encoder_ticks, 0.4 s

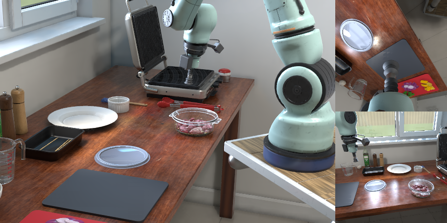R joints 59 19 -15 127 15 27 73, 334 -478 1061, 7 -13 -99, -37 92 -14, 40. Camera 1138 898 1509, -45 -84 -32, -89 46 2
2718,2259,1878,3497,2214,2358,2877,40

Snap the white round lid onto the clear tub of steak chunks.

2733,2387,1920,3396,2266,2270,2864,40
